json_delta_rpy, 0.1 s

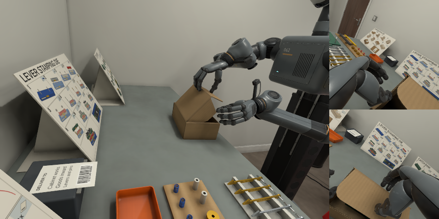R 583 39 190, 12 0 -99, 99 -4 11, 43, tips 16 17 123, 26 77 124, 6 77 124, -15 77 121. L 565 166 139, 84 -40 -36, -45 -89 -7, 28, tips 17 -24 124, 26 -69 125, 6 -68 124, -15 -76 121. Base. Camera 921 711 369, -22 -90 -38, -98 19 11

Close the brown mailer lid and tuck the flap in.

{"right": {"position": {"x": 0.0, "y": 0.1, "z": -1.3}, "rotation": {"roll": -0.2, "pitch": -1.2, "yaw": 0.0}}, "left": {"position": {"x": 0.4, "y": 8.1, "z": 2.3}, "rotation": {"roll": 3.0, "pitch": 2.4, "yaw": -4.6}, "grip": 0.30, "ring": {"ring_x": -0.2, "ring_y": 1.5, "ring_z": -0.1}}}
